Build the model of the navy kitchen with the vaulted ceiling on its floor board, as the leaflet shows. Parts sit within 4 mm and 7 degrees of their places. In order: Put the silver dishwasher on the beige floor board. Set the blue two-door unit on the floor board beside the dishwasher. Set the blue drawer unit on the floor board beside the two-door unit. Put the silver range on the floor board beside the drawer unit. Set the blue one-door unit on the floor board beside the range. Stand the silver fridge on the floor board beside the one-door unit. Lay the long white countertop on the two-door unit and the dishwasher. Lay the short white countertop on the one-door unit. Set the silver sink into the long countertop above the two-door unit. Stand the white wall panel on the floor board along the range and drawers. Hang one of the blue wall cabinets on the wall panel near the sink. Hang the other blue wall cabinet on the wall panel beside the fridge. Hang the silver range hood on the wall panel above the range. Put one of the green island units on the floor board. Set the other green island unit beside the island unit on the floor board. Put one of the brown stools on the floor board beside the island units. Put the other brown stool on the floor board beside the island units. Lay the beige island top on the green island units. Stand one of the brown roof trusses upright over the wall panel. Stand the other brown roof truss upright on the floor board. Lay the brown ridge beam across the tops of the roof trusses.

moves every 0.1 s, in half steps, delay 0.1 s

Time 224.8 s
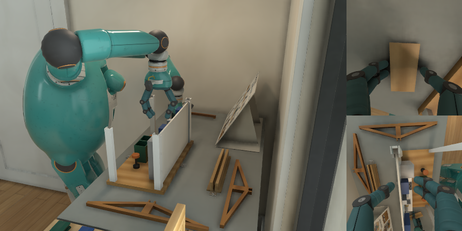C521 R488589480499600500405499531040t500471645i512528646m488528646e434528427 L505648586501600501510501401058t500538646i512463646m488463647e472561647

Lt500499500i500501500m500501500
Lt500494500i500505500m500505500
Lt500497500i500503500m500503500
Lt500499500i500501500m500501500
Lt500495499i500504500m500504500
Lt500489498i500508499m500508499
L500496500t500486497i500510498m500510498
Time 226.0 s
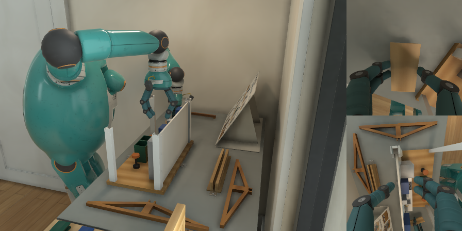C521 R488589480499600501405499531040t500471645i512528646m488528646e434528427 L505632586501600501510500401051t500534645i512466646m488466646e472551650

L497380494502496500500
L492382481500492500500
L485384468500486502500e496432483
L478390454500478502500
L474402441502472500500
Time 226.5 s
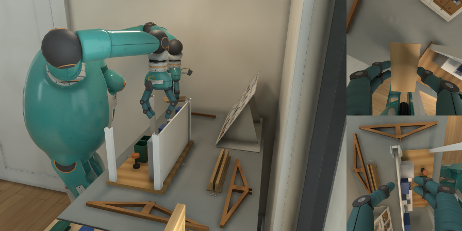C521 R488589480499600500405499531040t500471645i512528646m488528646e434528427 L502600579501600501521500402051t500534645i512466646m488466646e470533647

L465426422502464500500
L457452405500456502500
L452486397500452502500
L448512392500450500500
L448530394500450500500
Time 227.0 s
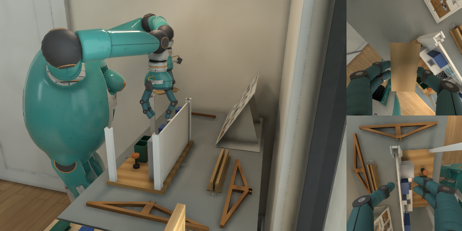C521 R488589480499600500405499531040t500471645i512528646m488528646e434528427 L490591554500600502558501418051t500534645i512466646m488466646e473525626

L450540395500450500500e506500402
L452546397498450500500e500506400
L453552401498452500500
L453556405498454500500
L456566413500458502500
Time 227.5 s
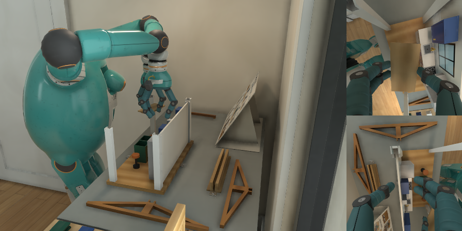C521 R488589480499600500405499531040t500471645i512528646m488528646e434528427 L476604527499600501588501452051t500534645i512466646m488466646e472528599

L468572435500468502500
L480578458498480500500
L492568481498490500500
L498552496
L500530502
